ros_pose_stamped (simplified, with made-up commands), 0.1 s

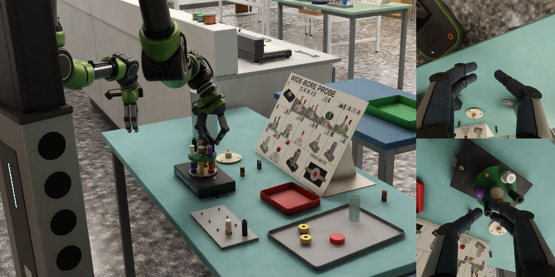R 458 64 899, 0 3 -100, -34 94 3, 11, tips 0 -14 145, 12 14 147, -12 15 146. L 373 392 885, 0 -1 -100, 64 77 0, 30, tips 0 24 145, 12 -23 146, -12 -22 146. Base. Camera -549 -1254 1511, 56 75 -34, 79 -61 -5
right_pose: {position: {x: 0.4579, y: 0.0639, z: 0.8992}, orientation: {x: -0.174, y: 0.985, z: 0.015, w: 0.005}}
right_gripper: {position: 0.0113}
right_thumb: {thumb_x: 0.0000, thumb_y: -0.0142, thumb_z: 0.1454}
right_index: {index_x: 0.0115, index_y: 0.0136, index_z: 0.1465}
right_middle: {middle_x: -0.0115, middle_y: 0.0147, middle_z: 0.1464}
left_pose: {position: {x: 0.3729, y: 0.3918, z: 0.8855}, orientation: {x: 0.339, y: 0.941, z: -0.003, w: 0.001}}
left_gripper: {position: 0.0298}
left_thumb: {thumb_x: 0.0000, thumb_y: 0.0241, thumb_z: 0.1449}
left_index: {index_x: 0.0115, index_y: -0.0231, index_z: 0.1464}
left_middle: {middle_x: -0.0115, middle_y: -0.0224, middle_z: 0.1464}
base: {forward: 0.0000, left: 0.0000, turn_left: 0.000}

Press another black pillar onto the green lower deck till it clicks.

right_pose: {position: {x: 0.4573, y: 0.0630, z: 0.9140}, orientation: {x: -0.172, y: 0.985, z: 0.014, w: 0.005}}
right_gripper: {position: 0.0192}
right_thumb: {thumb_x: 0.0000, thumb_y: -0.0180, thumb_z: 0.1454}
right_index: {index_x: 0.0115, index_y: 0.0180, index_z: 0.1465}
right_middle: {middle_x: -0.0115, middle_y: 0.0201, middle_z: 0.1464}
left_pose: {position: {x: 0.3727, y: 0.3917, z: 0.8856}, orientation: {x: 0.339, y: 0.941, z: -0.002, w: 0.001}}
left_gripper: {position: 0.0299}
left_thumb: {thumb_x: 0.0000, thumb_y: 0.0236, thumb_z: 0.1448}
left_index: {index_x: 0.0115, index_y: -0.0232, index_z: 0.1463}
left_middle: {middle_x: -0.0115, middle_y: -0.0224, middle_z: 0.1462}
base: {forward: 0.0001, left: -0.0001, turn_left: 0.000}
